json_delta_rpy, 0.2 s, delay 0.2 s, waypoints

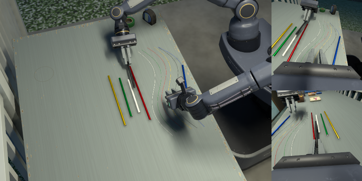R 651 -226 37, 21 84 -51, 97 -24 1, 8. L 575 25 64, -3 -81 -59, -100 3 0, 16. Camera 1057 714 1196, -25 -54 -80, -90 44 -2

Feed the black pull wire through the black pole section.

{"right": {"position": {"x": -38.7, "y": -13.0, "z": -5.9}, "rotation": {"roll": 0.0, "pitch": 0.0, "yaw": 5.7}}, "left": {"position": {"x": -0.2, "y": -0.5, "z": -0.4}}}
